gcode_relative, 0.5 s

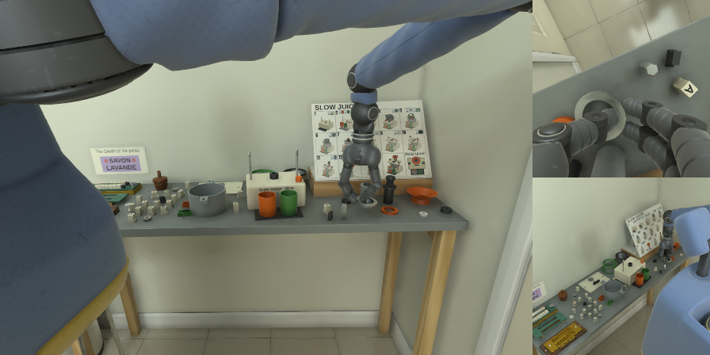R 756 -526 60, 1 0 -100, 25 97 0, 2, tips 0 -14 176, 15 11 178, -15 10 178. Base. Camera -116 -451 426, 91 24 -33, 24 -97 -4

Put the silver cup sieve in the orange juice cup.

G91 G1 X-2.7 Y13.6 Z10.0 A-0.1 B0.2 C1.0 S0.0
